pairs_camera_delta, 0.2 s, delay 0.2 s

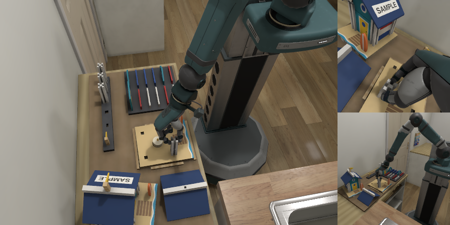R 15 90 848, 28 73 63, -96 26 13, 9, tips 16 29 125, 16 61 125, 7 45 63. Base. Camera 1741, 1 -56 -83

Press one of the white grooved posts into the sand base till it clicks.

position x=+1 y=+1 z=+0 rotation rx=+0.1 ry=+0.1 rz=-0.1 grip=+20 thumb thumb_x=+0 thumb_y=-11 thumb_z=-1 index index_x=+0 index_y=+16 index_z=+0 middle middle_x=+0 middle_y=-1 middle_z=+6 | base forward=+0 left=+0 turn_left=+0.0
